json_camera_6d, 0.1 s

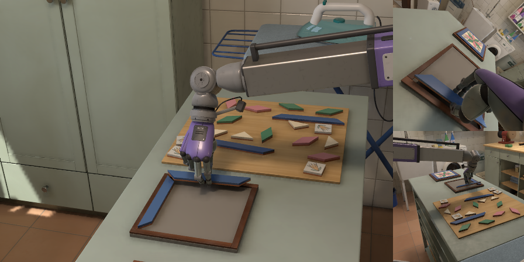R 26 109 1407, 8 81 58, -26 58 -77, 20, tips 15 30 121, 24 65 123, 6 65 123, -8 28 64, -17 31 57. Base. Camera 814, -4 -88 -48
{"arm": {"position": [0.026, 0.109, 1.407], "rotation": [0.962, 0.095, -0.258, -0.264, 0.579, -0.771], "gripper": 0.020, "thumb": [0.015, 0.030, 0.121], "index": [0.024, 0.065, 0.123], "middle": [0.006, 0.065, 0.123], "ring": [-0.008, 0.028, 0.064], "little": [-0.017, 0.031, 0.057]}, "base": [0.000, 0.000, 0.000]}

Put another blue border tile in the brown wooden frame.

{"arm": {"position": [0.026, 0.113, 1.409], "rotation": [0.958, 0.104, -0.267, -0.277, 0.577, -0.768], "gripper": 0.005, "thumb": [0.017, 0.044, 0.117], "index": [0.023, 0.056, 0.121], "middle": [0.006, 0.059, 0.120], "ring": [-0.009, 0.029, 0.063], "little": [-0.016, 0.031, 0.057]}, "base": [0.000, 0.000, 0.000]}
